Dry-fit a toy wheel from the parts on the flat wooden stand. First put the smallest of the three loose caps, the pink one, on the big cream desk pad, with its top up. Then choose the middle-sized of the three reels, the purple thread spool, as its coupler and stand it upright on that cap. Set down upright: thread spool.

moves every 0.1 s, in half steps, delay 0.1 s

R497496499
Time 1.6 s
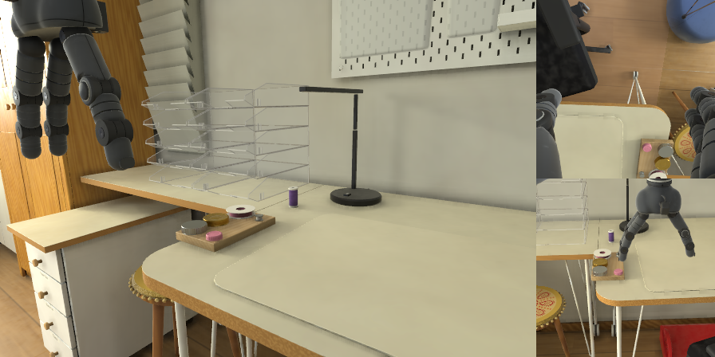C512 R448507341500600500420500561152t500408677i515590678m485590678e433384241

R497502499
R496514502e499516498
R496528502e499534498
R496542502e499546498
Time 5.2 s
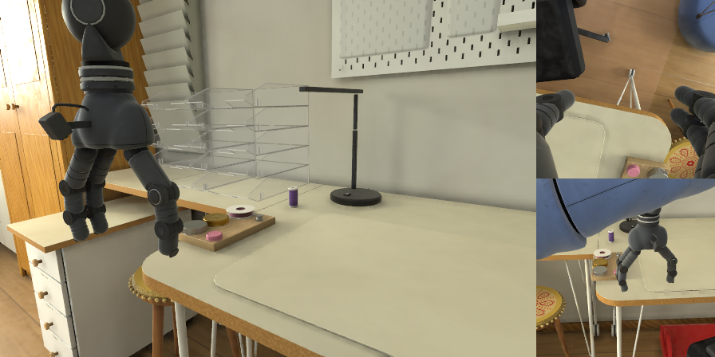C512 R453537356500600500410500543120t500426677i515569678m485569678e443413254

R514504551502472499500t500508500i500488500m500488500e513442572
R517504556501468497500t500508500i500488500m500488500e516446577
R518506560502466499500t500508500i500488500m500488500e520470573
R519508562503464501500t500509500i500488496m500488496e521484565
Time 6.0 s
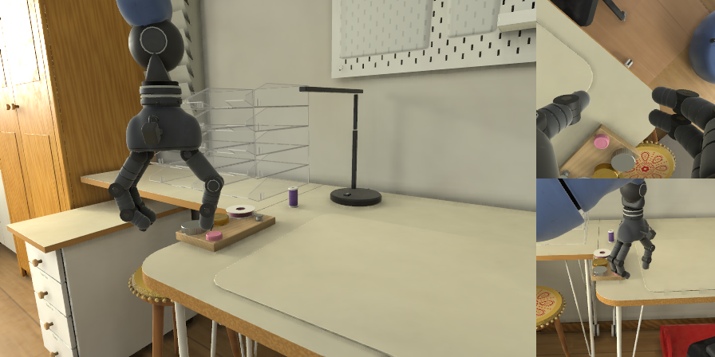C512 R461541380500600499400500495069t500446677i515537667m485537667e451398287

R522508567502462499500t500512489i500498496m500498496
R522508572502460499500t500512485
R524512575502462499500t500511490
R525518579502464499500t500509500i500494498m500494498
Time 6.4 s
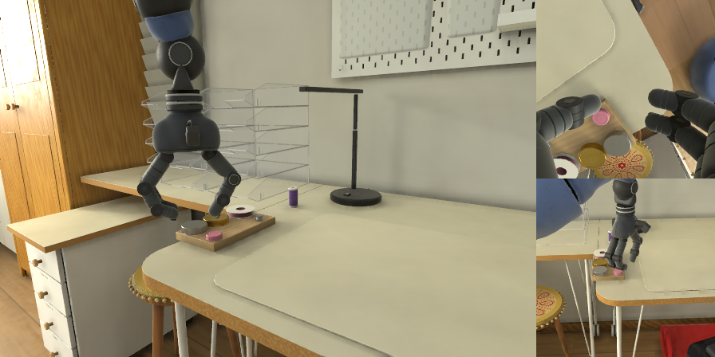C512 R466543395500600499406500467050t500461665i515534661m485534661e454395304

R525524577503470501500t500499501i500500499m500500499
R521532565502480499500t500500496i500499500m500499500
R515534544504490498500t500503495i500498499m500498499
R506532522t500500495i500502501m500502501
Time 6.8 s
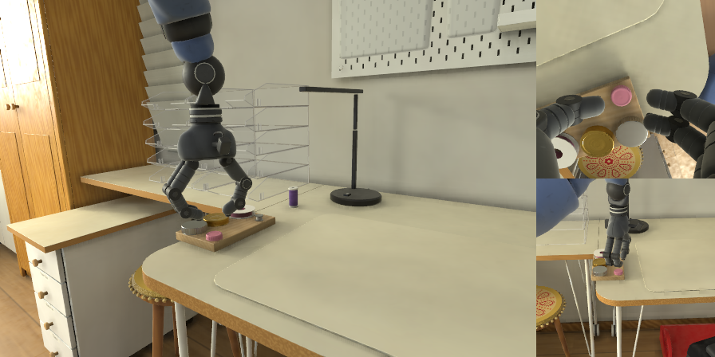C512 R471550410500600499414499450045t500465662i515532660m485532660e456395323

R500522504
hold
Ri500501500m500501500
hold
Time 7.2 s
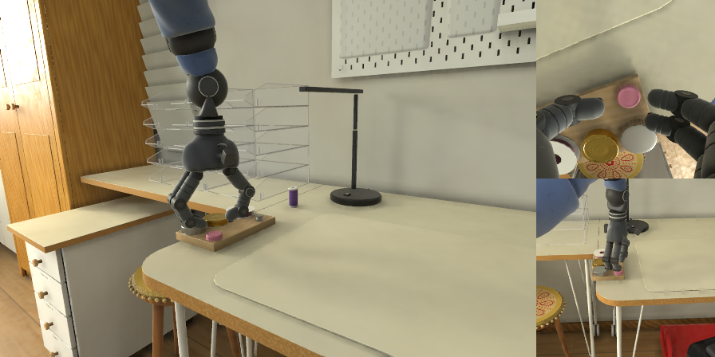C512 R471554412500600500414500449046t500465659i515533660m485533660e458398327

hold
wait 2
R496494497
hold
hold
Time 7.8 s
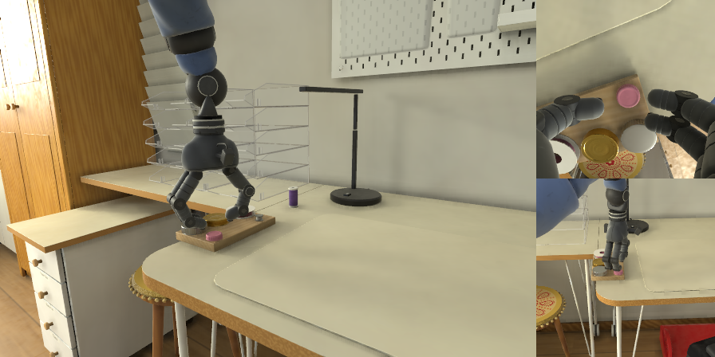C512 R471554412500600500414500449046t500465659i515533660m485533660e458398327

hold
R497508499t500504500i500495500m500495500
R495518498
R495526498i500495500m500495500
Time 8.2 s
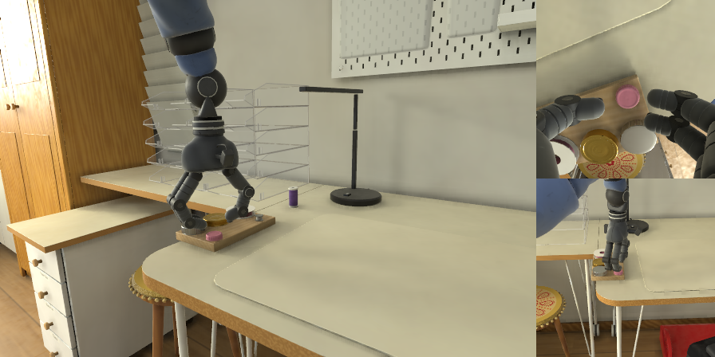C512 R471555412500600500414500449043t500466659i515531660m485531660e458398327

R496528500i500499500m500499500
R497524499t500504499i500499499m500499499
R497516499t500500499i500499500m500499500
Rt500502499i500498499m500498499
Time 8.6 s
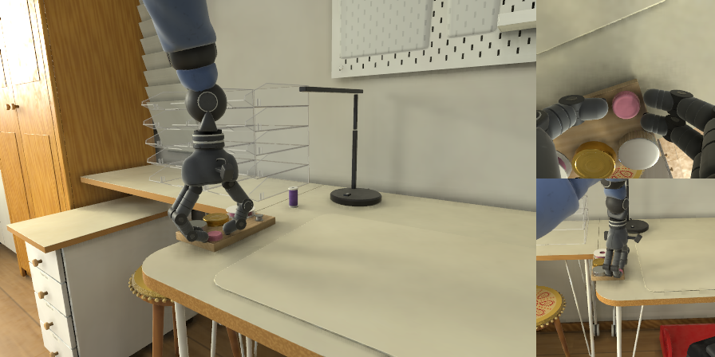C512 R471561411500600500414500449036t500470658i515528660m485528660e459402329

R497498499t500501500i500499500m500499500
hold
Rt500503500i500498500m500498500
Rt500503501i500497501m500497501
Rt500504501i500496501m500496501
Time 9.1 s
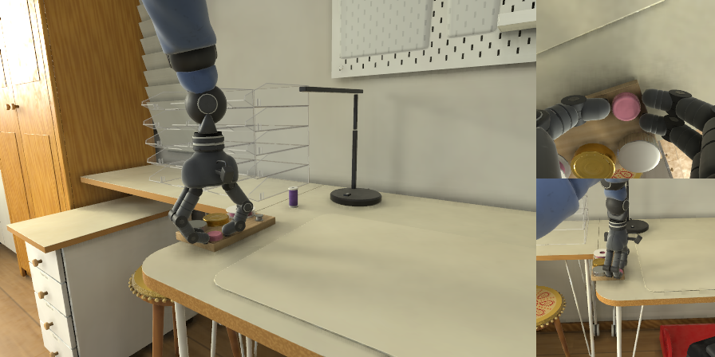C512 R471562411500600500414500449032t500472658i515526659m485526659e459402329

Rt500504500i500496500m500496500
Ri500495500m500495500
Rt500498500i500495500m500499500
Rt500499499i500499499
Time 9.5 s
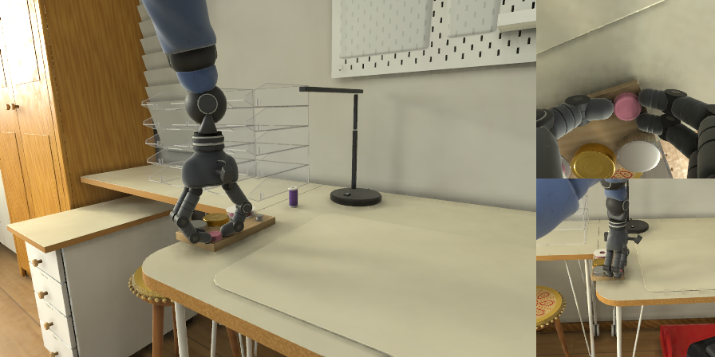C512 R471562411500600500414500449025t500475659i515522660m485523660e459402329

Rt500502498i500499499m500498499
Rt500505497i500499498m500497498
Rt500503499i500499500m500498499
Rt500504499i500498499m500497499
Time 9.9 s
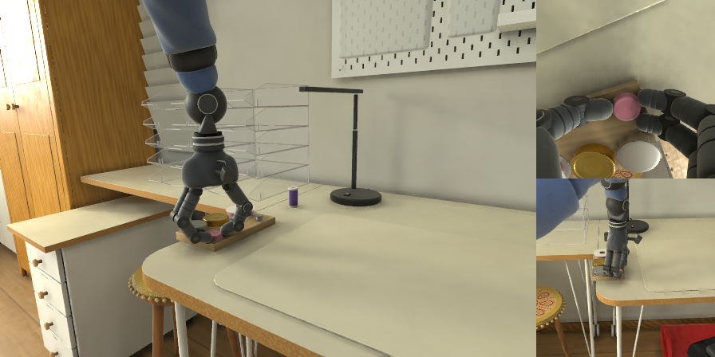C512 R471562411500600500414500449025t500475657i515522659m485522660e459402329

Rt500503500
Ri500497499
Rt500503499
Rt500504499m500496499
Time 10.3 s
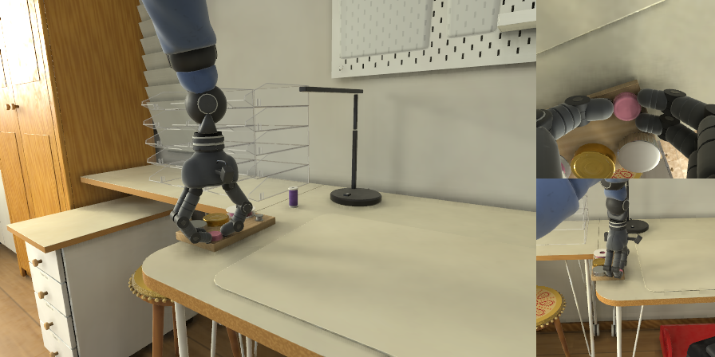C512 R471562411500600500414500449025t500475658i515522660m485522660e459402329

hold
R496496502
hold
hold
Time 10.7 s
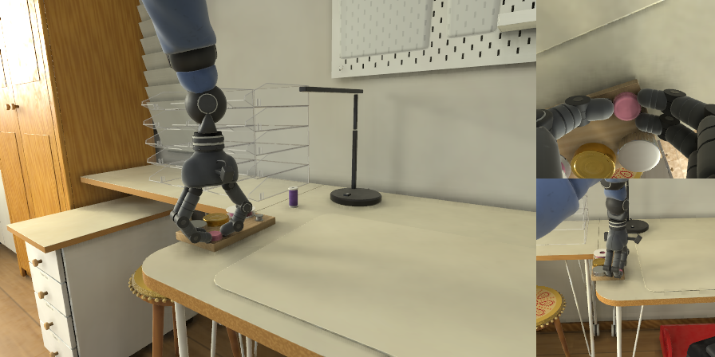C512 R471561412500600500414500449024t500475658i515522660m485522660e459402329

R498498501
Ri500496499
hold
R497492499t500504498m500495498
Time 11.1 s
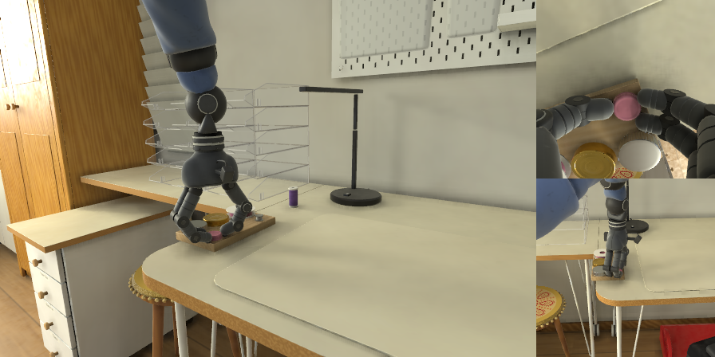C512 R471562412500600500414500449024t500475658i515522660m485522660e459402330

R497482499
R510468497500502500500
R530458494500508500500
R556464488500516500500e502504477
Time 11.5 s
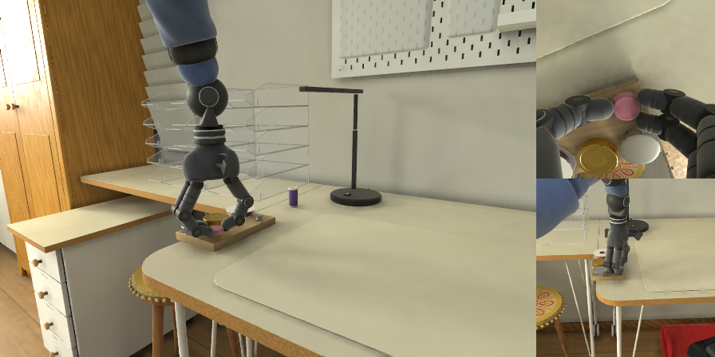C512 R473557411500600500413500450024t500475658i515521660m485522660e459401328

R582480480500524500500e508518480
R593494476500532500500e512526488
R594498478499534498500e513528494
R590498480499536498500
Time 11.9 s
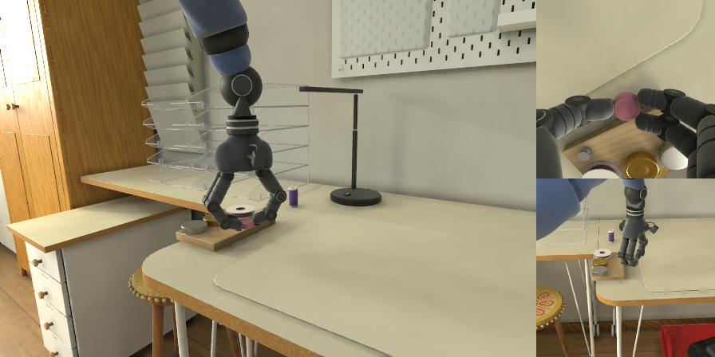C512 R490554407499600500405500468024t500475658i515521660m485522660e459402323

R590498480499536498500
R590502478499534498500
R590506478499532498500
R578518482499526498500
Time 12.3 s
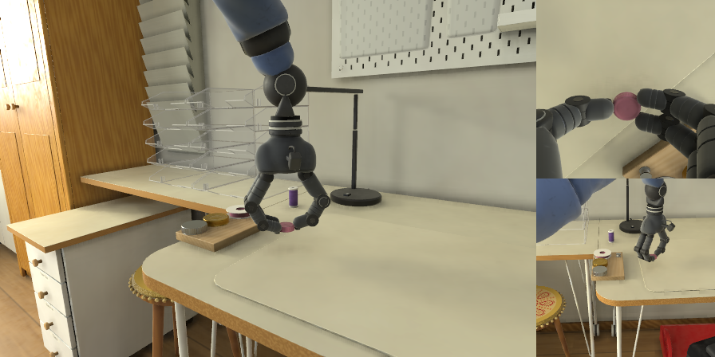C512 R509555403499600500400499493024t500475658i515521660m485522660e461407323

R556532486501518497500
R530538492501510497500
R511532495
R500522500
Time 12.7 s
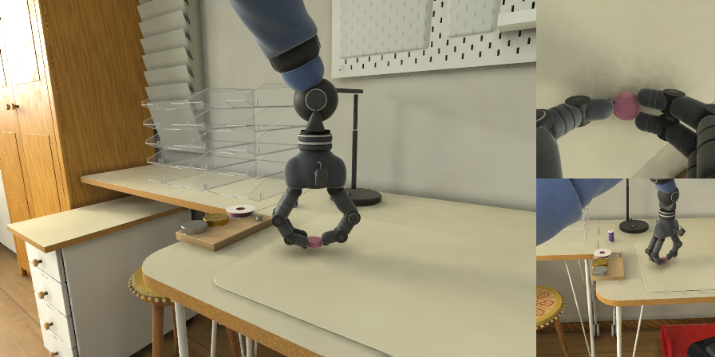C512 R520562401499600500400499505024t500475658i515521660m485522660e464413325

R497512499
hold
R497498499
hold
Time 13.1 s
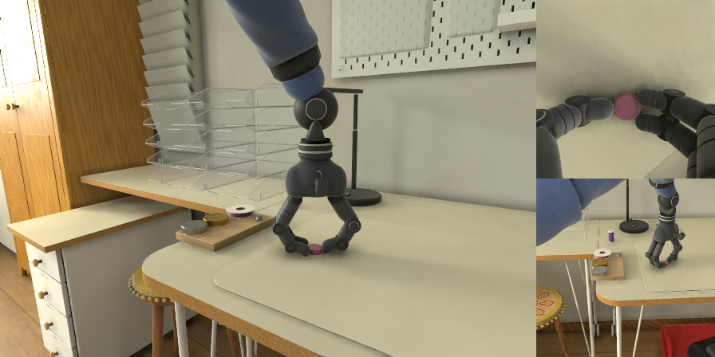C512 R520565401500600500400500504024t500475658i515521660m485522660e465416326

hold
Rt500503499m500497498
R497494499t500501500i500499500m500499500
Rt500499500i500501500m500501500
Rt500498500i500502500m500502500
Rt500497500i500504500m500504500
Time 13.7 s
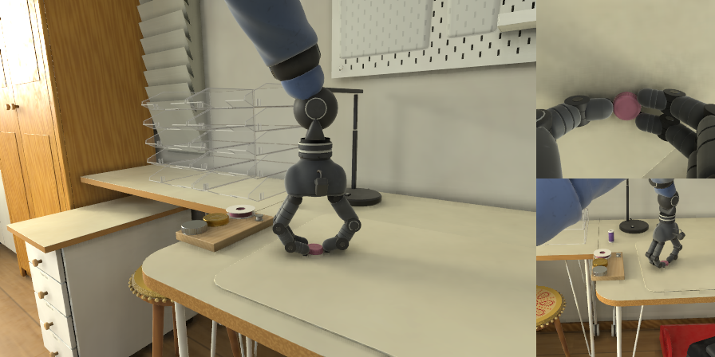C512 R520565401500600500400500504026t500474659i515522660m485523660e465415326

R498496501t500495500i500505500m500505500
Rt500491501i500511500m500510500
hold
R497496499
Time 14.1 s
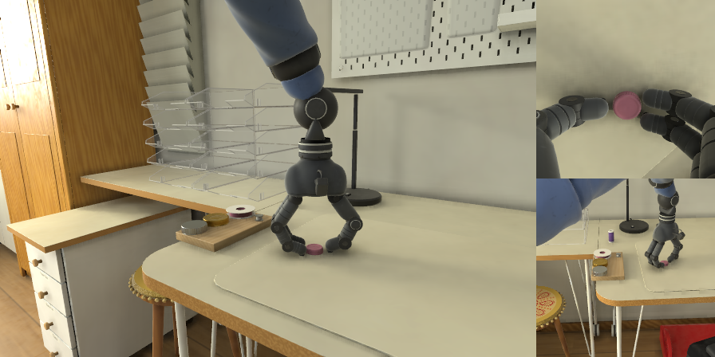C512 R520565401500600500400500504040t500467659i515530660m485530660e465415326

R497490499
R497476499t500500499
R496454502502502499500t500500499
R495428504505506497500
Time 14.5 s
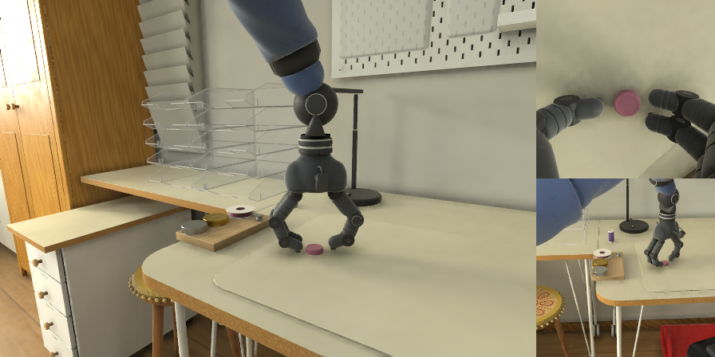C512 R520562401500600500400500505047t500464659i515534660m485534660e464414326

R492416520510510497500
R484422548518516496500e496494460
R477446576522520496500
R475474590526524494500
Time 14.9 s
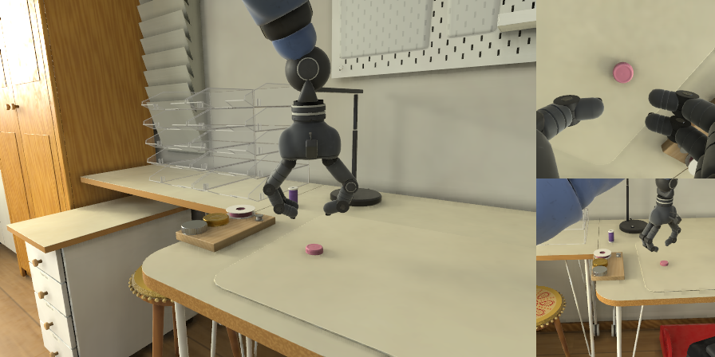C512 R518547408503599510401502514047t500464659i515534660m485534660e462409317

R472490596528526493500
R471496595528526493500
R472496592530524494500
R473498594530524494500
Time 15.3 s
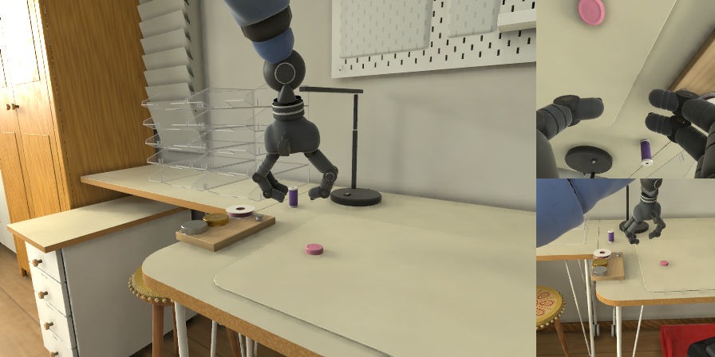C512 R513545428511596526405502532047t500464659i515534660m485534660e463413314

R472500596530524492500
R474500602530524492500e506510539
R482502605528522493500
R494504606522518494500
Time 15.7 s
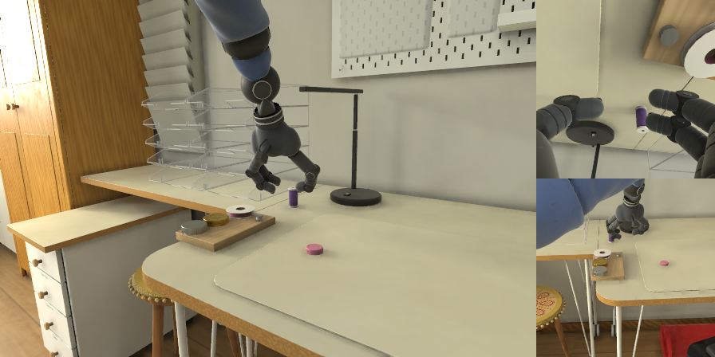C512 R509545449522588542412498548047t500464659i515534660m485534660e465416318

R505510596514512497500
R512508583510506497500
R514506564
R510502548
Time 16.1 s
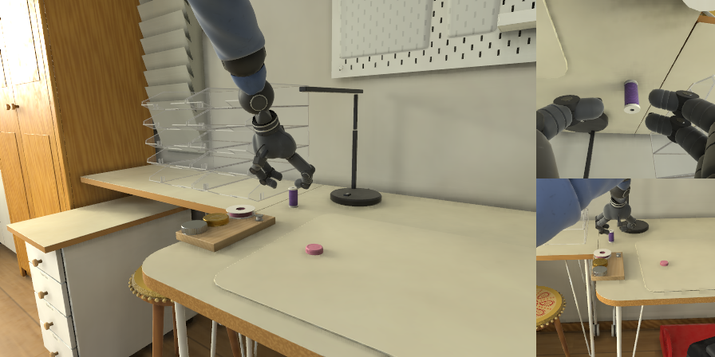C512 R511547468527584547417496555047t500464659i515534660m485534660e465418334

R506502530
R504500512
hold
R497496499
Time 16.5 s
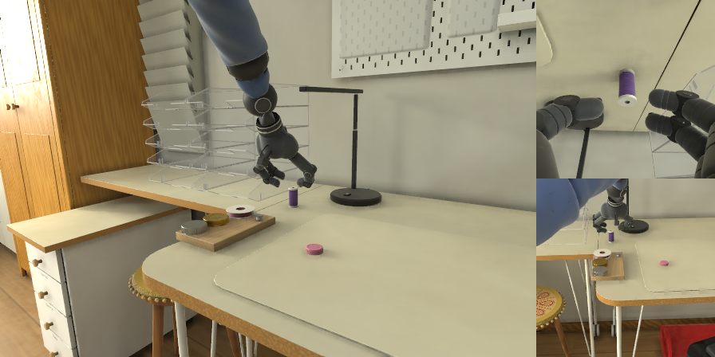C512 R512548474527584548416496555047t500464659i515534660m485534660e465420341

hold
R499502503t500504500i500496500m500495500
R503514510
R506526517i500495500m500495500
